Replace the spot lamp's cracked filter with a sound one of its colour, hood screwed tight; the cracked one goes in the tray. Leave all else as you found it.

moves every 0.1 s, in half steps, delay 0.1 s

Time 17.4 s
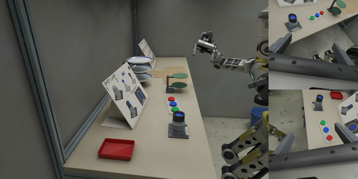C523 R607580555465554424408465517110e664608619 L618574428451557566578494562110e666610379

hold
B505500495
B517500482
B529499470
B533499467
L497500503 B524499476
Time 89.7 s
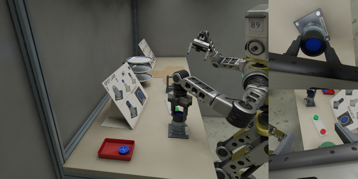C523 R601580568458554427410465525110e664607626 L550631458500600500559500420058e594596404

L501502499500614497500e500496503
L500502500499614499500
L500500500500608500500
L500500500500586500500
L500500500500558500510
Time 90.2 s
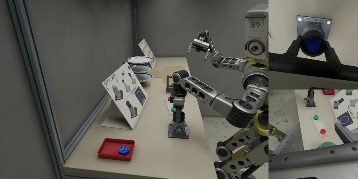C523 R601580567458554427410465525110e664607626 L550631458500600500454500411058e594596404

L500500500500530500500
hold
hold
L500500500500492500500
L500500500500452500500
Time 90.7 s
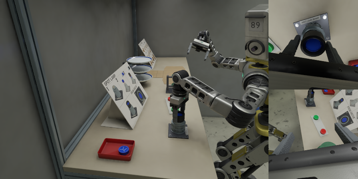C523 R601580568458554427410465525110e664607626 L550631458500600500438500422068e594596404

L500500500500412500500
L500500500499392499500
L500500500499386499500
L500500500500386500500e503494500
L500500500500386500500
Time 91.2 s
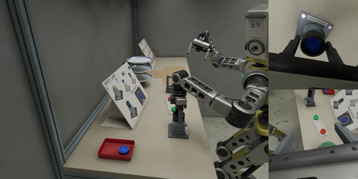C523 R601580568458554427410465525110e664607626 L550631458501600500508500400068e594596405

L500500500500386500500
L500502500500388500500
L500500500500388500500
L500500500499386499500
L500500500499386499500
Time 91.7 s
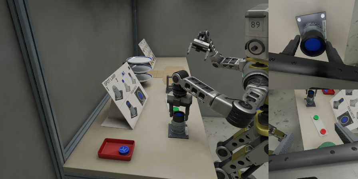C523 R601580567458554427410465525110e664607626 L550631458500600501590500456068e594596404

L500500500499386501500
L500500500499386501500
Re499500501 L500500500500388500500e501494499
L500500500500388500500
L499498499500386500500
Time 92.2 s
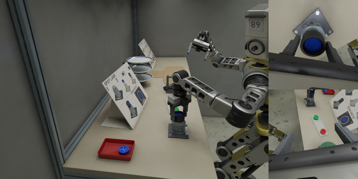C523 R601580567458554427410465525110e664607626 L550632458501600500583499556068e594596404

L500500500499386499500
L500500500499386499500
L500500500500388500500
L500500500500388500500
L500500500499386499500
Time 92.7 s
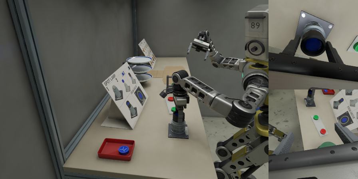C523 R601580568458554427410465525110e664607626 L550631458501600500493500600068e594596404

L500500500499386499500e503494500
L500500500497386500500
L500500500499388501500
L500502500500388500500
L500500500500390500500
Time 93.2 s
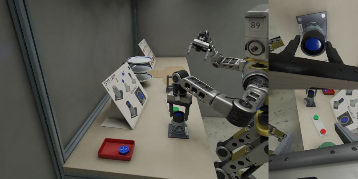C523 R601580567458554427410465525110e664607626 L550631458500600500410500544068e594595404

L500500500499414499500
L500500500499444499500
L500500500500472500500
L500500500500490500500
hold
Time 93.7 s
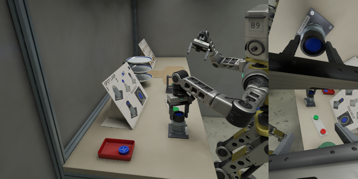C523 R601580568458554427410465525110e664607626 L550631458501600500402501479068e594595404

L500500500500500500460
L500500500500502500460
L500500500500500500460
L500500500500500500490
L500500500500500500490
L500500500500500500490
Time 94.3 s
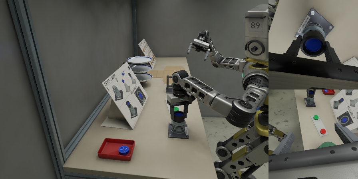C523 R601580568458554427410465525110e664607626 L550631458501600500402501478058e594595404

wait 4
L500500500500544500500
L500500500501586501500
L500500500501602501500
L500500500501604499500
L500500500503606500500e503496500
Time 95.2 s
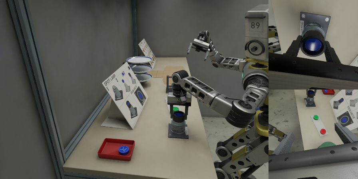C523 R601580568458554427410465525110e664607626 L550631458501600500407501536058e594596404

L500500500503604500500
L500500500501604499500
L500500500501604499500
L501500499501604499500
L501500499501604499500
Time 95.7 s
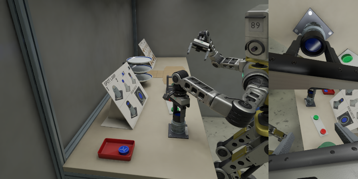C523 R601580568458554427410465525110e664607626 L550631458500600500477501597058e594596405

L501500499501604499500
L501500499501604499500
L501500499501606499500e504496498
L501500499501606499500
L501500499501604499500
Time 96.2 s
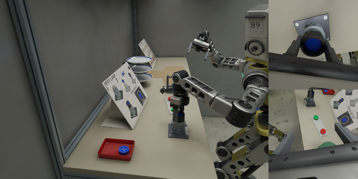C523 R601580568458554427410465525110e664607626 L550632458500600499567501575058e594596404

L501500499501604499500
L501500499503604497500
L501500499501610499500
L500500500501614499500
L501500499501612499500
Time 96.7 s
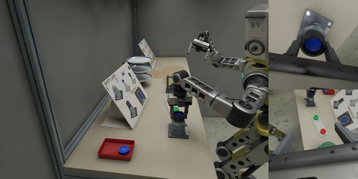C523 R601580568458554427410465525110e664607626 L550632458500600500600500492058e595596404

L501500501501616499500
L503500503500612500500e500494503
Re493504496 L501500501500614500500
L503500500500610500500
L501500499499602499490
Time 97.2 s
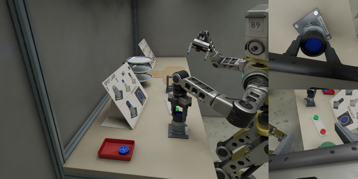C523 R601580568458554427410465525110e664607626 L550632458500600500550500414058e595596404

L503500500500588500490
L503500500500574500490
L501500499501560499490
L500500500500536500500
L503500500500520500500
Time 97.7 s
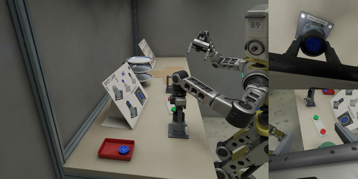C523 R601580568458554427410465525110e664608626 L550632458501600500491500400058e594596404

hold
hold
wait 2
L501500499500508500527
hold
hold
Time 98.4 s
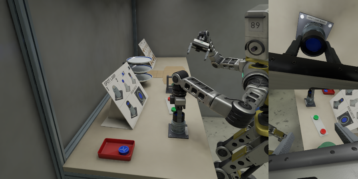C523 R601580568458554427410465525110e664608626 L550632458500600500487500401084e594596404

hold
L500490500
L500476500
L504458501501498501500
L510442501500496506500
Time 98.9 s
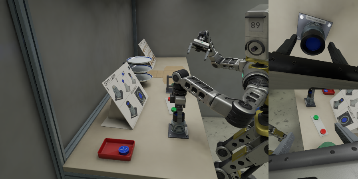C523 R601580567458554427410465525110e664608626 L550629458500600500485500401085e594596405

L517442500499492513500
L527456501500486520500
L533468501501482525500
L534472502501482525500
L534474502501482525500
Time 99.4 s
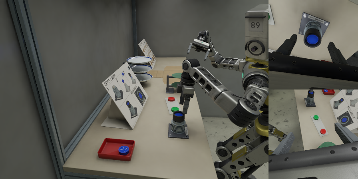C523 R601580567458554427410465525110e664608626 L556617458486599500495499400085e597594402

L535474501503482525500
L533478501505484524500
L524482501503488517500
L513490501502494510500
L506496500502498504500
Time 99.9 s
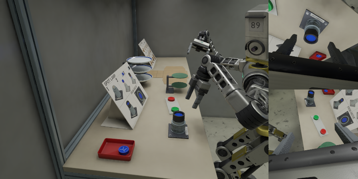C523 R601580567458554427410465525110e664608626 L564610458465594499510503401085e602594399

hold
hold
hold
hold
hold
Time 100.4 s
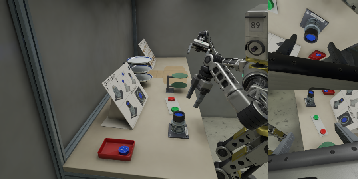C523 R601580568458554427410465525110e664608626 L565610458463593499511504401085e603595398

hold
hold
hold
hold
hold
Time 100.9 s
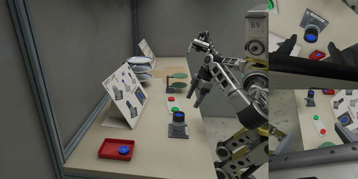C523 R601580567458554427410465525110e664608626 L565610458463593499511503401085e603595398

done
